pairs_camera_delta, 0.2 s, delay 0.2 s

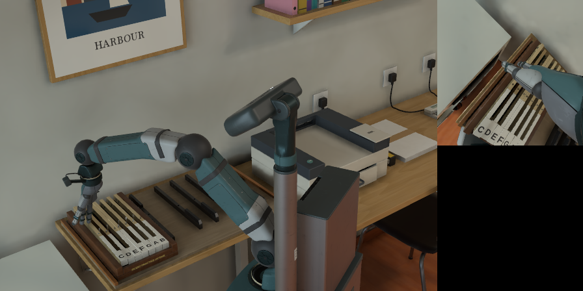R -371 243 1955, 36 93 -8, -40 23 89, 50, tips 69 88 87, 34 146 93, 9 158 96. Base. Camera 1233, -5 -88 -47

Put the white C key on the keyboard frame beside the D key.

position x=+4 y=+17 z=+3 rotation rx=-0.1 ry=-0.2 rz=-0.2 grip=-1 thumb thumb_x=-1 thumb_y=+0 thumb_z=+0 index index_x=+0 index_y=+0 index_z=-1 middle middle_x=-3 middle_y=-2 middle_z=+2 | base forward=+0 left=+0 turn_left=+0.0
